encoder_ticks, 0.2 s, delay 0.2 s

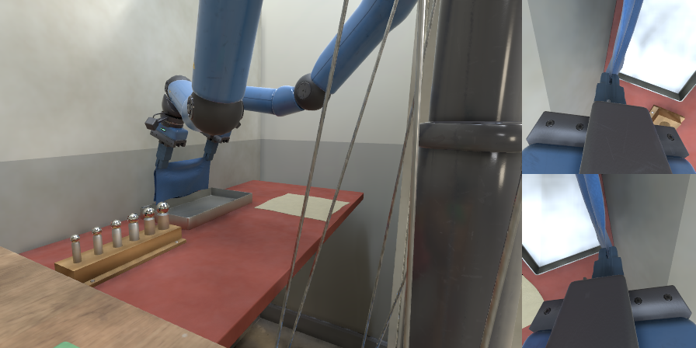R joints -14 36 61 3 -76 -99, 703 -43 962, 34 15 -93, 85 37 37, 3. L joints -12 20 87 -12 -90 -57, 620 153 961, 34 15 -93, -85 -37 -37, 2. Torso joints 770. Base. Camera -253 458 1082, 78 -60 -17, -61 -79 1
1885,2463,2744,2087,1183,920,3,1916,2280,3043,1909,1024,1400,2,770,0,0,2048

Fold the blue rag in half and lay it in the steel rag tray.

1887,2421,2716,2088,1257,913,2,1902,2237,3005,1903,1106,1432,0,770,0,0,2048
